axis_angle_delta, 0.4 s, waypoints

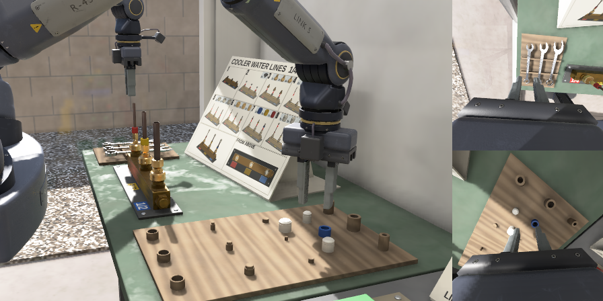R 600 -188 850, 0 0 -100, 65 -76 0, 32. L 409 492 949, -1 0 -100, 0 -100 0, 24. Base. Camera 195 -843 1131, 34 91 -26, 94 -35 1

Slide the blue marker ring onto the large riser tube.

right position: 1.1 -1.7 -2.3; rotation: -0.09 -0.36 -0.93 0.5
left position: 0.0 -0.1 0.0; rotation: 0.30 0.93 -0.22 0.1
base: 0.0 0.0 0.0
